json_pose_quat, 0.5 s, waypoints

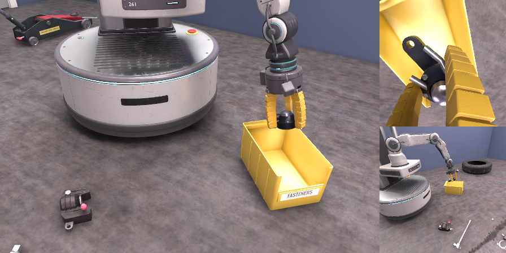R 475 359 182, 19 17 -97, 3 98 17, 56. Camera 1124 -17 647, -81 15 -56, 17 98 1
{"arm": {"position": [0.475, 0.359, 0.182], "rotation": [0.096, 0.022, 0.991, 0.086], "gripper": 0.056}}

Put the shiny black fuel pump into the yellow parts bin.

{"arm": {"position": [0.467, 0.360, 0.085], "rotation": [0.096, 0.001, 0.992, 0.085], "gripper": 0.045}}
